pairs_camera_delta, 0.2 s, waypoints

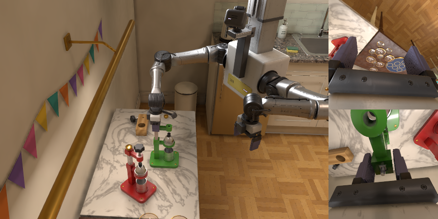R -44 94 1652, 0 82 58, -6 57 -82, 38. L 342 125 1266, 0 82 57, 44 51 -73, 94. Base. Camera 2057, 0 -82 -57

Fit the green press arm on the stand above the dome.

R: position x=+0 y=+1 z=+0 rotation rx=+0.1 ry=+0.1 rz=+0.0 grip=+14 | L: position x=+0 y=+0 z=+0 | base forward=+0 left=+0 turn_left=+0.0
